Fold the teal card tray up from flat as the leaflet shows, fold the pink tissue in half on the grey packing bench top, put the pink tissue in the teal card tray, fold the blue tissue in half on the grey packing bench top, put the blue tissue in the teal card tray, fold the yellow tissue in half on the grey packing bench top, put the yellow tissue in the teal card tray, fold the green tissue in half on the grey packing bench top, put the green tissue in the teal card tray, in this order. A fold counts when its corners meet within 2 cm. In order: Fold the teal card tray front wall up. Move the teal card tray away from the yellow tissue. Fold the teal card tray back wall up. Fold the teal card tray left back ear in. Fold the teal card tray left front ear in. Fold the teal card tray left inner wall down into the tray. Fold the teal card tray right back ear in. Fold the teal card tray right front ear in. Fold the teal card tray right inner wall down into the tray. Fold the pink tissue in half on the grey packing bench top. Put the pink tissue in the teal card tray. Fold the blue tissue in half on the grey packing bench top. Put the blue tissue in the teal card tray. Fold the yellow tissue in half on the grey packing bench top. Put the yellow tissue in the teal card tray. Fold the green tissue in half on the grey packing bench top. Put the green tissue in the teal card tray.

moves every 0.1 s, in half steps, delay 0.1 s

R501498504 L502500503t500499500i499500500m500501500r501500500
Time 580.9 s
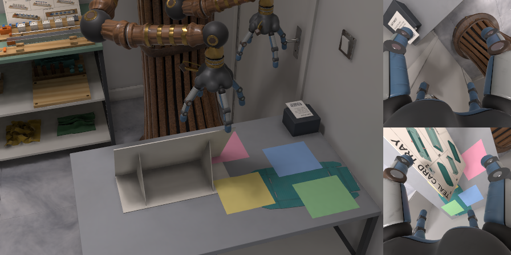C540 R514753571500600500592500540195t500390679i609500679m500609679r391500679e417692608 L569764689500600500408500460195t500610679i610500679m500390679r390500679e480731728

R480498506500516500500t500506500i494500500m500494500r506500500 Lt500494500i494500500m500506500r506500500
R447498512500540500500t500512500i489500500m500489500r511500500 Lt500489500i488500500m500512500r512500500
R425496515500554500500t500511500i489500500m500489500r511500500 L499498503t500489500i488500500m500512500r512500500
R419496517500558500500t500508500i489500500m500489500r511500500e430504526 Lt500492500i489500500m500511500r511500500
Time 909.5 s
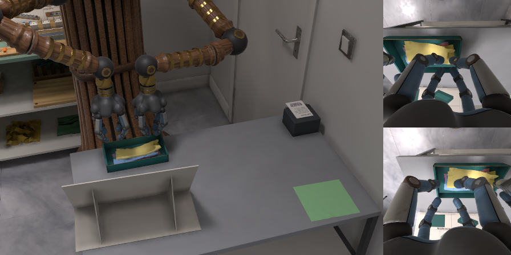C540 R418804602502600493587495450055t500463679i537500679m500537679r463500679e338671581 L456809612502600492550506587021t500520679i521500679m500479679r480500679e538746679

L497518499t500497499i497500498m500504498r504500498
L497516499497500499500t500499500i498500500m500502500r502500500
L496516498
L496516498
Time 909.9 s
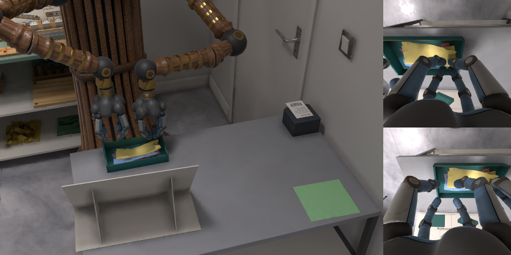C540 R418804602502600493587495451055t500463679i537500679m500537679r463500679e338671581 L455813611502600491550506587012t500516678i516500678m500485678r485500678e538747679

L497518499
L497518499497500499500
L497518499
L499520503
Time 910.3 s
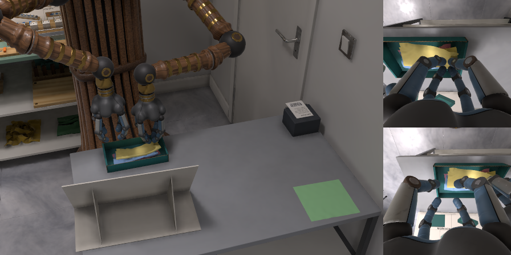C540 R418804602502600493587495451055t500463679i537500679m500537679r463500679e338671581 L455817610503600490550507586012t500516679i516500679m500484679r484500679e536749679

L502524506
L505526511
L507528514
L506526515
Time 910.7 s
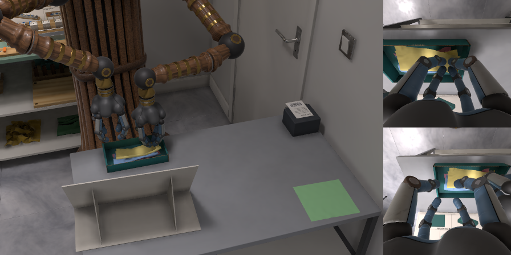C540 R418804602502600493587495451055t500463679i537500679m500537679r463500679e338671581 L455822611503599490550507586012t500516679i516500679m500484679r484500679e536752681

L505522511e504504509
L504516509
L502510506
L501506504
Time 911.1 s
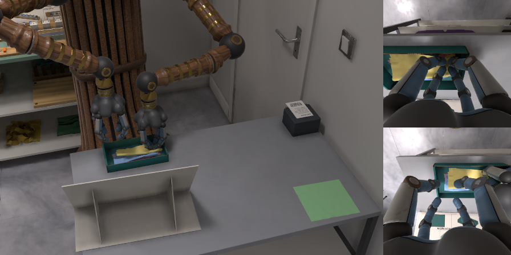C540 R418804602502600493587495451055t500463679i537500679m500537679r463500679e338671581 L456827613503599490550507586012t500516679i516500679m500484679r484500679e537753683

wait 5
L501500502
hold
hold
hold
L499488503
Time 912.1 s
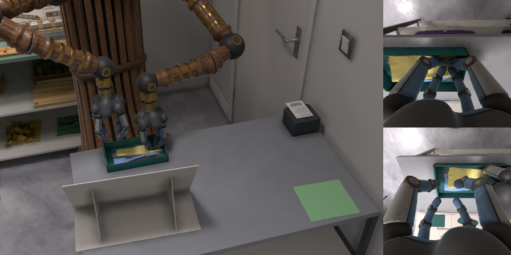C540 R418804602502600493587495451055t500463679i537500679m500537679r463500679e338671581 L456829613503599490550507586012t500516679i516500679m500484679r484500679e537754683

L499474503t500502500i502500500m500498500r497500500
L498458501t500508500i508500500m500492500r492500500
L496446498t500513500i513500500m500487500r487500500
L497432495t500516500i517500500m500483500r483500500e504470478
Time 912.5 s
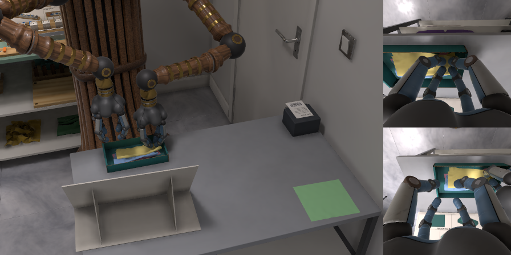C540 R418804602502600493587495451055t500463679i537500679m500537679r463500679e338671581 L456825613503599490550507586014t500517679i517500679m500483679r483500679e537752683

L498428494t500514500i515500500m500485500r485500500e506466477
L501452497t500508500
hold
L501498502
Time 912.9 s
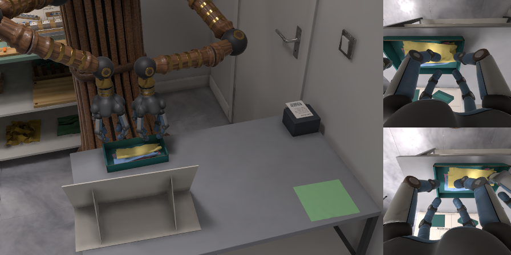C540 R418804602502600493587495451055t500463679i537500679m500537679r463500679e338671581 L455811612503599490550508586052t500536679i536500678m500465679r464500679e538747679

hold
L507496500499502498500
L545488484497512492500
L587480467495522486500
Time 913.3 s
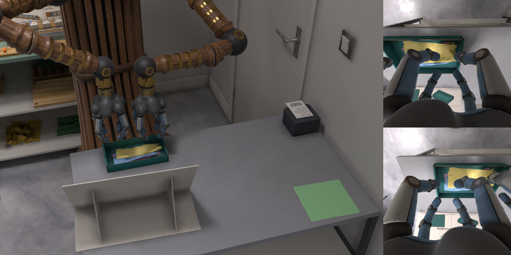C540 R418804602502600493587495451055t500463679i537500679m500537679r463500679e338671581 L455810612503599490550507586055t500537679i537500679m500463679r463500679e538746679

L609484461494526485500e546446514
L614492461495528482500e546446517
L613496459495528482500e540454519
L611498457493528483500e537460523
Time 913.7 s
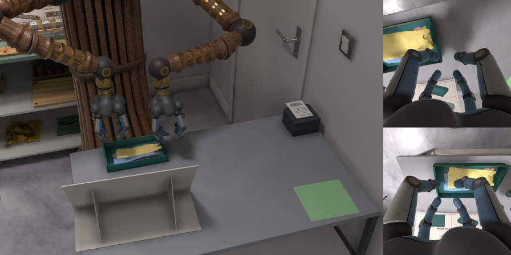C540 R418804602502600493587495451055t500463679i537500679m500537679r463500679e338671581 L474808604511598485564504577055t500537679i537500679m500463679r463500679e548736682

L613500459492528481500e536460524
L614500461492528481500e533462523
L614502461495528482500e530464523
L613504459493528483500e525470522
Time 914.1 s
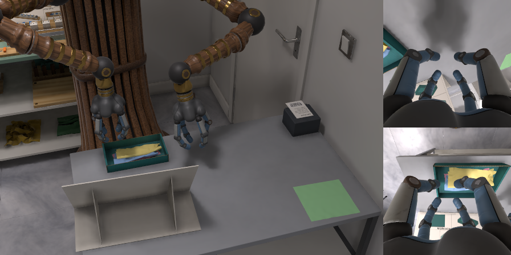C540 R418804602502600493587495450055t500463679i537500679m500537679r463500679e338671581 L502808593521595477581496559055t500537679i537500679m500463679r463500679e556727687

L611504460493528483500e523474523
L612504462492526481500e520478522
L611506460492526481500e517480518
L613506459492528481500
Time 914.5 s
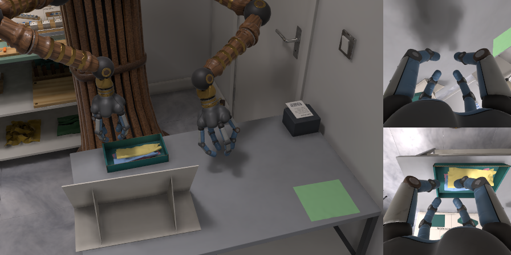C540 R418804602502600493587495451055t500463679i537500679m500537679r463500679e338671581 L527809583528591468590487541055t500537679i537500679m500463679r463500679e561720692

L611508460493528483500
L611508460493528483500
L612508462490528482500e508494512
L612510462490528482500
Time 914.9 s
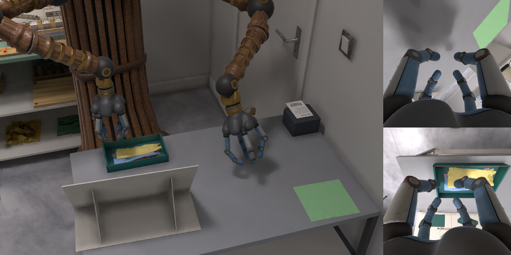C540 R418804602502600493587495451055t500463679i537500679m500537679r463500679e338671581 L549811574531586459594477524055t500537679i537500679m500463679r463500679e564717696

L611512460493528483500
L611512460493528483500
L611514460492528481500e489508484
L608516462490528482500e484512477
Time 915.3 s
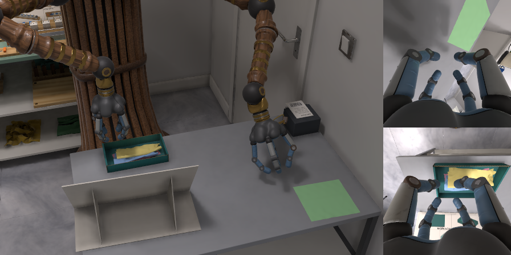C540 R418804602502600493587495450055t500463679i537500679m500537679r463500679e338671581 L574813565532580449594465505055t500537679i537500679m500463679r463500679e565716696

L597518468491526484500
L587522474493522486500
L566518479495516489500
L534508489495508493500
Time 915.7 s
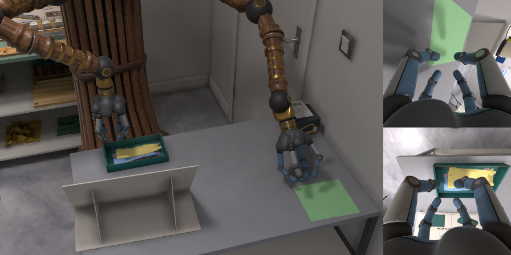C540 R419804602502600493587495451055t500463679i537500679m500537679r463500679e338671581 L599818555529573438587453486055t500537679i537500679m500463679r463500679e561718691

hold
hold
hold
hold
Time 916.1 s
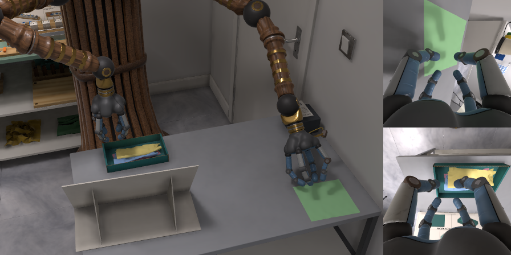C540 R419804602502600493587495451055t500463679i537500679m500537679r463500679e338671581 L604819554529571436585450484055t500537679i537500679m500463679r463500679e560720689

hold
L494498502
L492498503
hold
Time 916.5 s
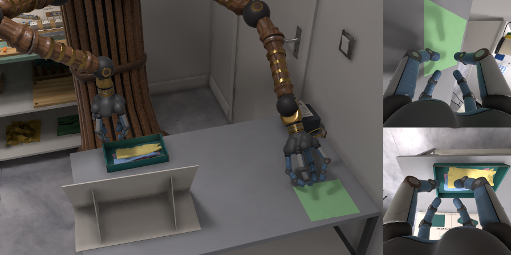C540 R419804602502600493587495451055t500463679i537500679m500537679r463500679e338671581 L604819553529571435585450484055t500537679i537500679m500463679r463500679e560720689

hold
hold
L502518492
L506538484
L501534487
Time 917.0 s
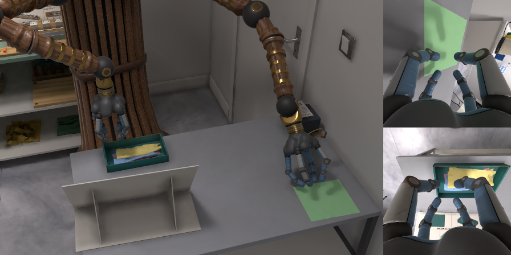C540 R419804602502600493587495451055t500463679i537500679m500537679r463500679e338671581 L604820553529571435585450484055t500537679i537500679m500463679r463500679e558722688

L499518498
hold
hold
L495500506500498500500
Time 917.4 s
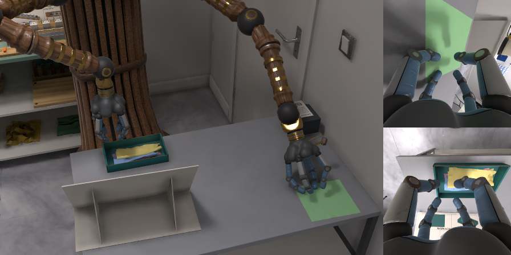C540 R418804602502600493587495451055t500463679i537500679m500537679r463500679e338671581 L605826551529571436585450484054t500537679i536500678m499464678r463500679e554726684

L488500508500496500500m502498501
L482500512500494500500i502499502e502492496
L479500515500492500500i503498502e503490501
L477502516502490499500m502497501e501498504
